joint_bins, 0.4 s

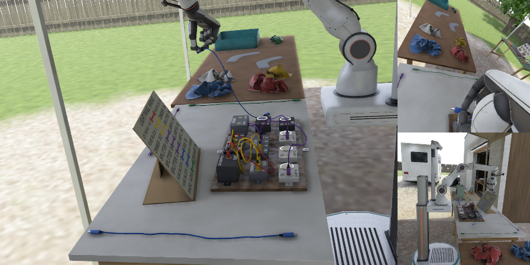R joints -1 34 62 -70 122 80, 677 -97 355, 9 6 -99, -50 -86 -10, 0, tips 25 53 154, 26 79 157, 9 63 89, -14 61 79, -31 60 72. Torso joints 586. Base. Camera 318 1668 687, 21 -91 -36, -98 -18 -11

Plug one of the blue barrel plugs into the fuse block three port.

117 118 151 133 164 107 0 128 128 128 128 128 128 128 128 128 128 128 128 128 128 128 128 128 128 128
